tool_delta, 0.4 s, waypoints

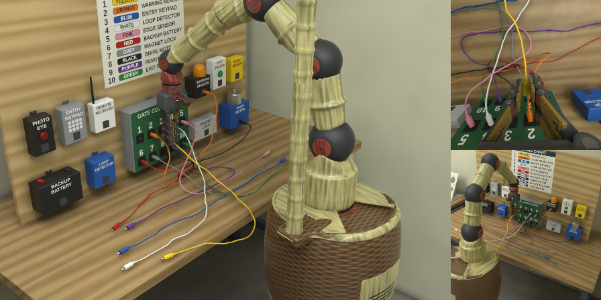R -187 791 1748, -4 100 5, -72 1 -69, 12. Base. Camera 1733, 0 43 90, 100 0 0

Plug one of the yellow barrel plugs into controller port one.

R451553503498500488488 B500500500
